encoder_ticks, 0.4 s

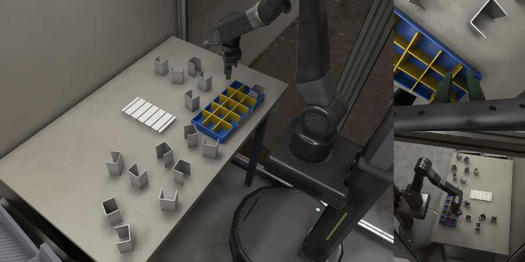R joints 4 30 99 0 51 -44, 475 -96 121, 0 -1 -100, 65 -76 0, 24. Torso joints 484. Base. Camera -22 839 960, 38 -54 -75, -82 -57 0
2094,2391,3177,2043,2625,1542,24,484,0,0,2048

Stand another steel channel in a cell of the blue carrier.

2055,2486,3026,2046,2682,1992,24,484,0,0,2048
